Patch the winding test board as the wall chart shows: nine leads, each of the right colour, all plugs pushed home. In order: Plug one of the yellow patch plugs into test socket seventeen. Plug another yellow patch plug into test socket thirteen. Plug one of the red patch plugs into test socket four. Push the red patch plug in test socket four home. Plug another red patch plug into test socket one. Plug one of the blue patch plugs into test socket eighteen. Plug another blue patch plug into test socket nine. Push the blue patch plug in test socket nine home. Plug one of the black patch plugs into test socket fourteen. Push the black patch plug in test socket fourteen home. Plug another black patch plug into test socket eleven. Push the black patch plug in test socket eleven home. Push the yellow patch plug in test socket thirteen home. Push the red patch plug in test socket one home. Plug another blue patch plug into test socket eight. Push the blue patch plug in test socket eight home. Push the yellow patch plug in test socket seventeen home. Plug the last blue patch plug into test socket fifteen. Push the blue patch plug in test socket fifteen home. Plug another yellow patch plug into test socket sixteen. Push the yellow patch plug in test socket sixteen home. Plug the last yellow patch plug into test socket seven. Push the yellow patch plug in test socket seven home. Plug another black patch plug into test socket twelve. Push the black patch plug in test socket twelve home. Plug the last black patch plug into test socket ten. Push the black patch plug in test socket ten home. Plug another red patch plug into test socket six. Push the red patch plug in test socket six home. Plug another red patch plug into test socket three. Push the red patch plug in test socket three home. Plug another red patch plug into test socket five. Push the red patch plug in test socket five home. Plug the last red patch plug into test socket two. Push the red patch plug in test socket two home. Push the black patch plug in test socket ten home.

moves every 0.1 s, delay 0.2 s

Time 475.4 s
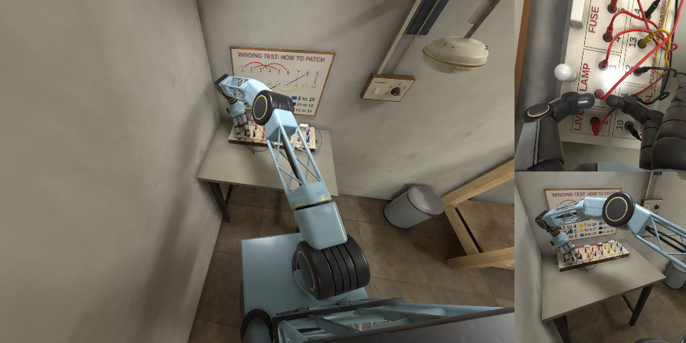C554 R483677472539592492497493400017t500479658i530625657m500519660r470626656e515586380

R503495500495497502500
R501497500497499501500
hold
hold
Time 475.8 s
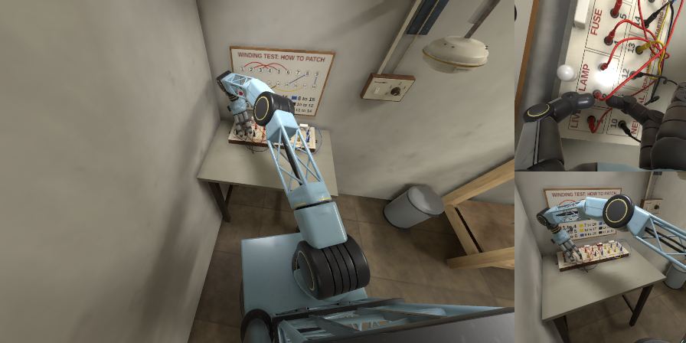C554 R485675472536593487503485401017t500479658i530625657m500519660r470625657e515589381

hold
Rt500502500m500498500
Rt500505500m500495500
Rm500495500
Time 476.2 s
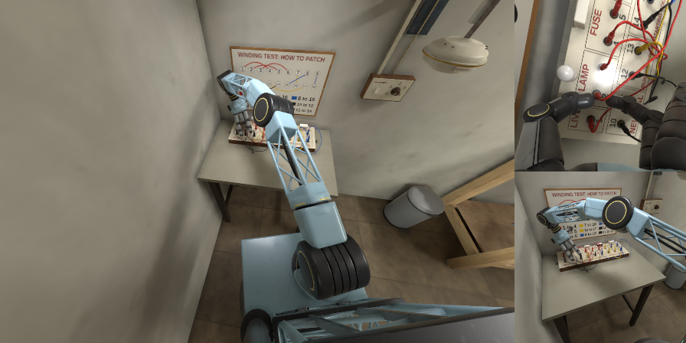C554 R484675472536592487502485401016t500479658i530625657m500518660r470625657e515589381

Rt500504500m500495500
Rt500504500m500495500
Rm500495500
Rt500501500m500495500
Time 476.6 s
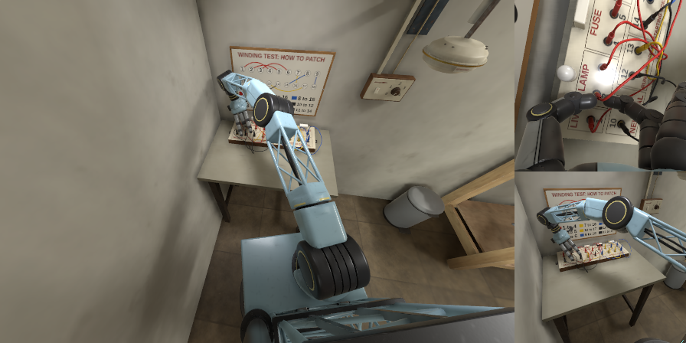C554 R484675472536592487502485401007t500483658i530625657m500513660r470625657e515589381

Rt500502498m500494497r500499501
Rt500509495i500496503m500486491r500496503
Rt500514491i500492506m500479485r500492507
Rt500516491i500493506m500478485r500492506
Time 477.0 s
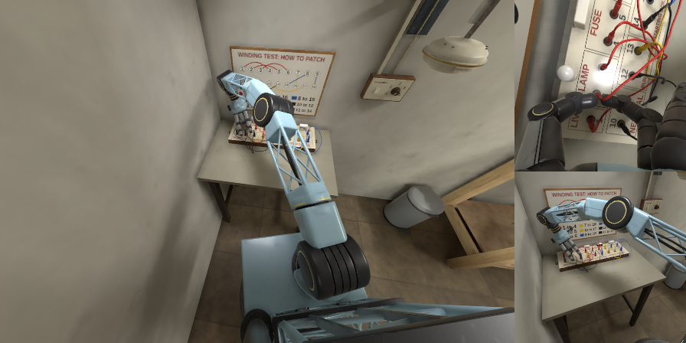C554 R484675472536592487502485401003t500484658i530625657m500510661r470624657e514589381

Ri500492506m500478485r500492506
Ri500492506r500492506
R500503499t500516490i500492506m500477484r500492505
R500505499i500492505r500492505
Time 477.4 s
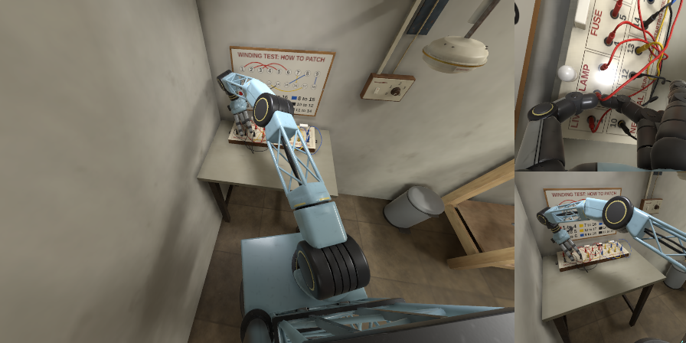C554 R484675472536592487502485401002t500485658i530615665m500510660r470614665e515589381

R500508499i500492505r500492505
R500510499i500493504r500492505
R500512498i500493504r500492504
R500512498
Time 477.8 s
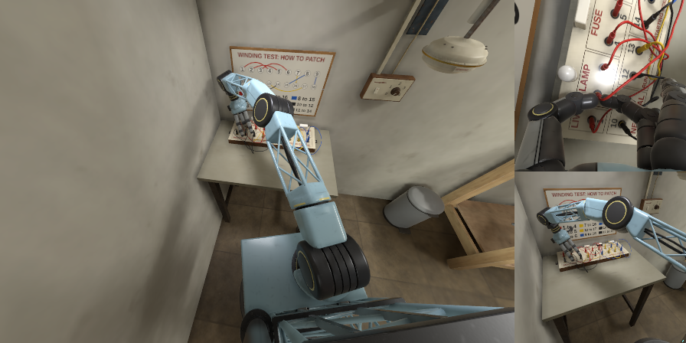C554 R484675472536592487502486401002t500485658i530606671m500510660r470605671e514590381

R501510499i500495502m500477485r500496502
Rr500496502
Ri500497501
Ri500496502
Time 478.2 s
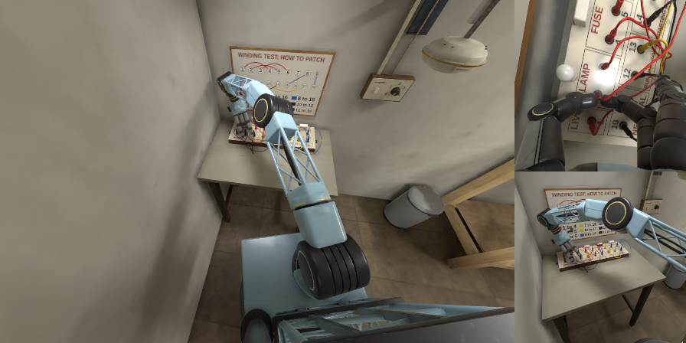C554 R484677472536592488502486401002t500485658i530599675m500510660r470598675e514590382

R500508499i500497501r500499500
R500504498t500510493i500506497m500484490r500507496
R501500498t500500498i500519489m500499497r500517491
R501500499t500493500i500520488m500510500r500522487
Rt500493501i500516489m500512501r500519487
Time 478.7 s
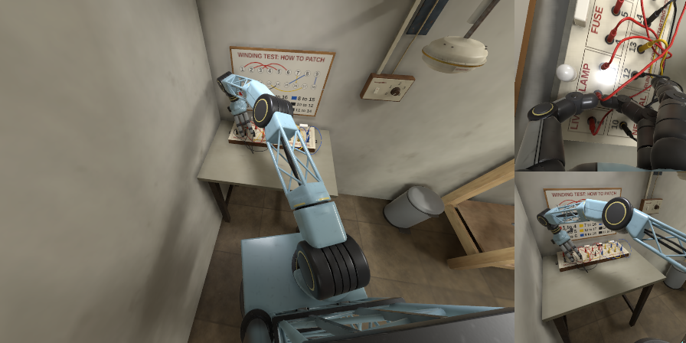C554 R484676472536592487502485401002t500484658i530599674m500509660r470598675e515589381

Rt500493500i500513490m500512502r500513490
R500498500t500497500m500505501r500509492
R498492501506499500500i500506495m500501500
R497484502512500500500i500503498e515460491
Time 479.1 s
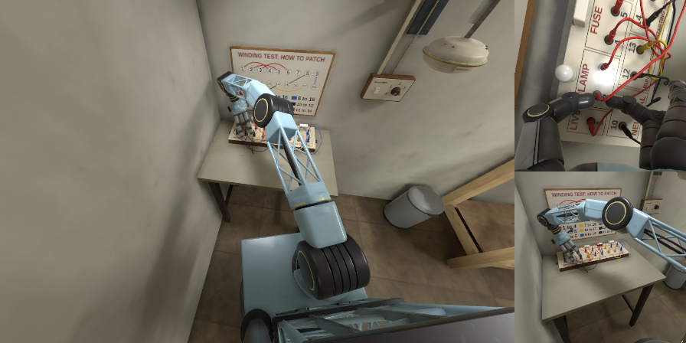C554 R484676472536592487502485401020t500477658i530620660m500521660r470621660e514590381

R496474503517500501500m500499500e521449486
R495469505520500503500e521443482
R493455507517499507500e521446480
R493443509512500510500e521456482
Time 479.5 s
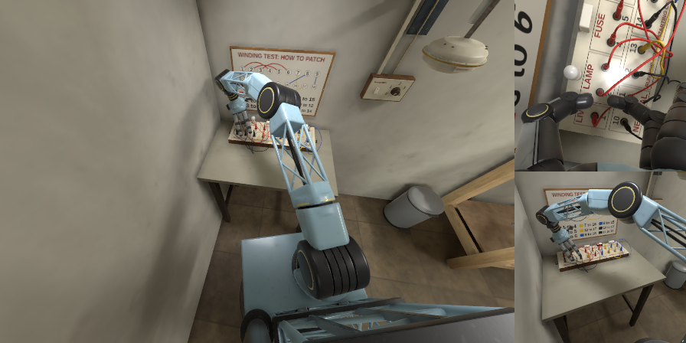C554 R483669473536593505503504400021t500477658i530625657m500521660r470624657e521569376

R493443509509509511500
R492452505505520509500
R491475498499531505500
R492498492494540502500
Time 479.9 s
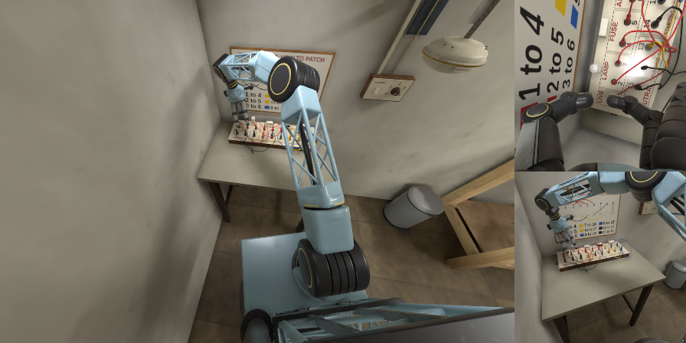C554 R479647477525595519491522403021t500477658i530625657m500521660r470625657e525556370

R494511489492545501500
R494511487492546502500
R495510487494544505500
R495511488497543507500
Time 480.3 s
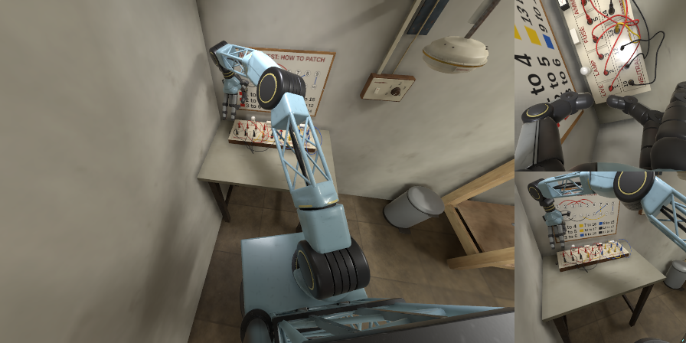C554 R476645472524597494430513430021t500477658i530624657m500521660r470625656e515572375

R497510487498543508500e515491500
R496509487499543509500e520479497
R496509488497543509500e525479496
R497509488495544509500e529480497
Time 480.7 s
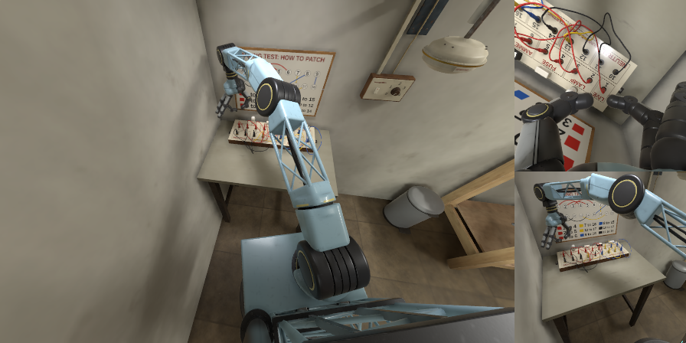C554 R473648468508598482402504478020t500477658i530624657m500521660r470625656e520570376

R497510489493544511500e533479496
R496511487492543513500e537477494
R497516489495539512500e535474490
R498522490499533509500e527473488
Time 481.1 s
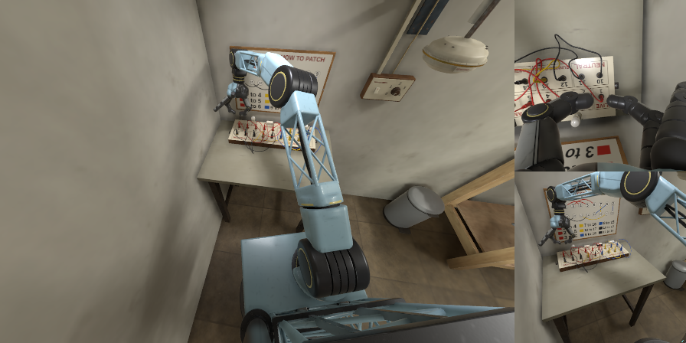C554 R470653462477595479414490550020t500477658i530624657m500521660r470625656e533560373

R498524493500521506500e516484492
R500523496501510503500
R501517500
R500507500500501501500
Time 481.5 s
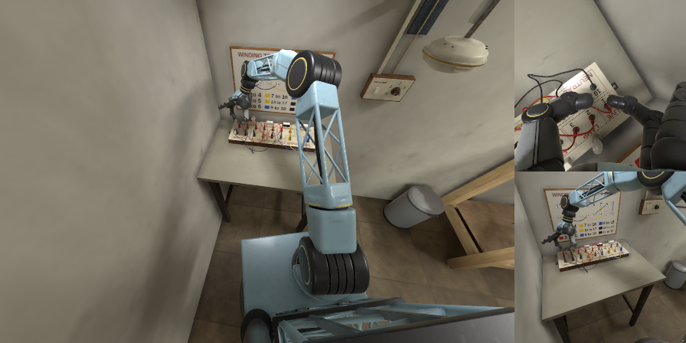C554 R469662459464592488436485576020t500477658i530624657m500521660r470625656e540554370

hold
hold
R499507497t500502500m500498500
R497514495t500502499m500497499r500499501
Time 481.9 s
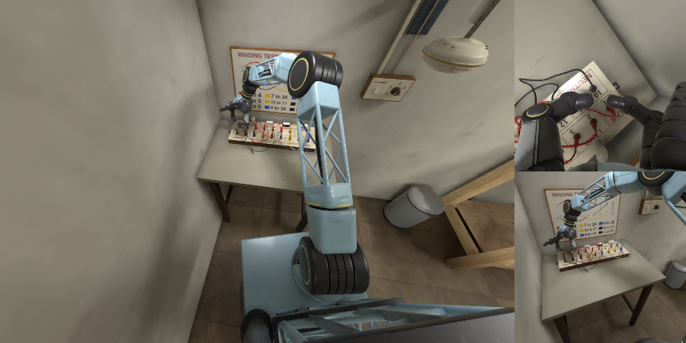C554 R469664459463592488437484576020t500477658i530624657m500521660r470625656e540554371

R497519496t500501500m500499500r500500501
R498518498t500501499m500498499
R500516499t500503499i500497503m500495498r500495504
R500513499t500499500i500500499m500499500r500499500
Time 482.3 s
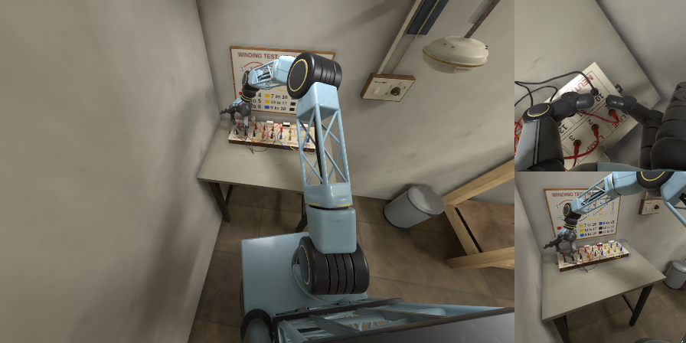C554 R468670458463592488437484576017t500478658i530624657m500519660r470625657e540556372

R500508500t500500501i500501499m500501501r500501499
hold
hold
hold
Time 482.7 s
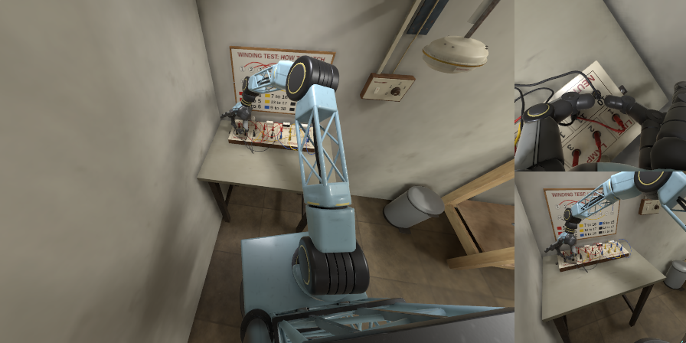C554 R468675458463592488437484576016t500479658i530625656m500518660r470625657e540558373

hold
Rt500502500m500498500
Rt500506500m500495500
hold
Rt500505500m500495500
Rt500504500m500495500
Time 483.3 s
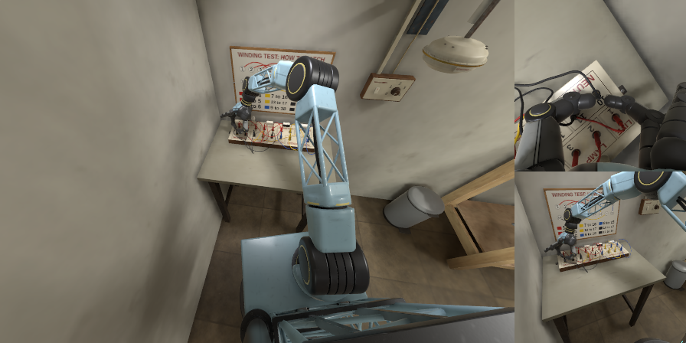C554 R468675458463592489437484576008t500483658i530625657m500514660r470625657e540558373

Rt500504500m500495500
Rt500499500m500495500
Rt500503498i500498501m500495498r500499501
Rt500509494i500495504m500486491r500494505
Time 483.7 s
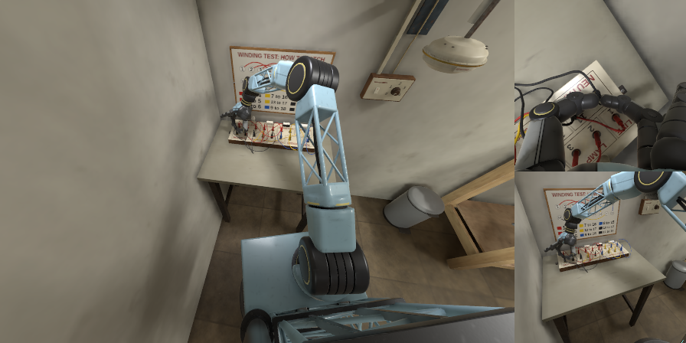C554 R468675458463592489437484576001t500485659i530625657m500510661r470625657e540558373

Ri500493506r500493506
Ri500492506r500492506
Rt500510495i500492506m500487492r500492506
R500500500t500510494i500492506m500486491r500492506
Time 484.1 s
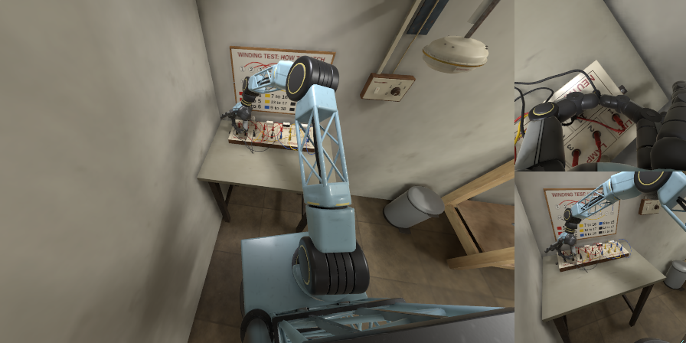C554 R468675458463592488437484576000t500485658i530618662m500509660r470618662e540558373

R500502500t500511494i500493505m500485491r500492505
R500505500i500492505m500484490r500492505
R500508500
R500510500t500512493i500494503m500483489r500495503
